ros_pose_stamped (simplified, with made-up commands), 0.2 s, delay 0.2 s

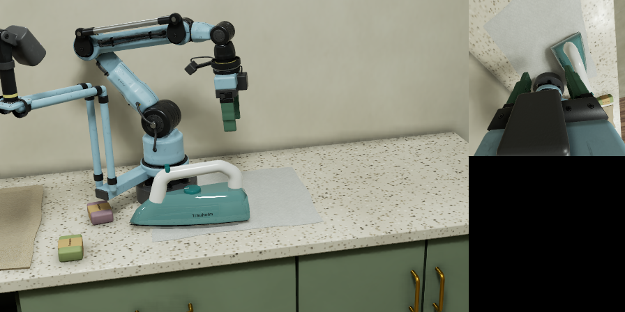R 173 57 218, 4 5 -100, 47 -88 -3, 70. Camera 1200 -1375 844, -54 75 -38, 82 57 -4
pose: {position: {x: 0.1733, y: 0.0573, z: 0.2179}, orientation: {x: -0.970, y: -0.240, z: -0.026, w: 0.019}}
gripper: {position: 0.0700}

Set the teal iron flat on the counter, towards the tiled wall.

pose: {position: {x: 0.1594, y: -0.0311, z: 0.1958}, orientation: {x: -0.939, y: -0.343, z: -0.037, w: 0.015}}
